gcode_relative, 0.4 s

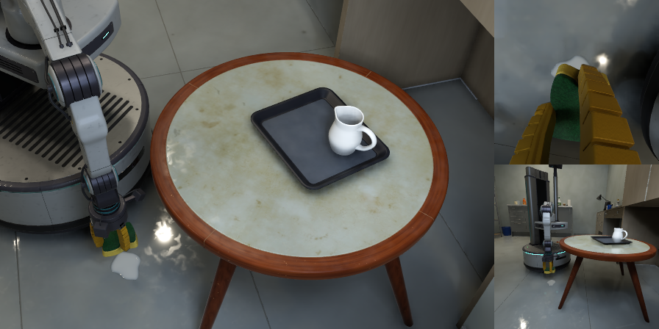R 366 -202 131, 0 0 -100, -98 17 0, 52. Camera 1043 -841 1438, -29 59 -75, 88 47 3

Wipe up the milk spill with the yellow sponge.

G91 G1 X0.1 Y-0.1 Z-28.9 A0.0 B0.0 C0.0 S48.5
